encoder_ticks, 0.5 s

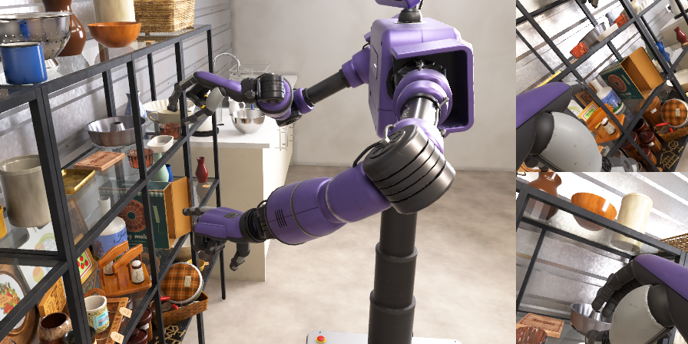R joints 58 13 -68 118 -22 -100 86, 793 16 554, 74 16 -65, 66 -32 68, 40, tips 26 49 217, 41 115 220, 11 115 219, -17 70 115, -37 68 104. L joints 83 82 -123 127 -26 -19 99, 597 400 211, 33 -21 -92, -79 48 -39, 104, tips 59 -31 218, 46 -251 169, 9 -71 112, -17 -66 102, -39 -65 95. Torso joints 650. Camera 266 1652 983, 14 -92 -36, -99 -15 -2
2710,2194,1269,3394,1802,914,3023,40,26,49,217,41,115,220,11,115,219,-17,70,115,-37,68,104,2987,2984,650,3491,1747,1837,3174,104,59,-31,218,46,-251,169,9,-71,112,-17,-66,102,-39,-65,95,650

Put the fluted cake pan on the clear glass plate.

2707,2194,1269,3405,1808,908,3019,40,26,48,217,41,116,219,11,116,220,-17,71,115,-36,68,104,2985,2983,651,3491,1743,1835,3177,104,59,-30,218,46,-251,169,9,-70,112,-17,-66,103,-38,-65,96,651
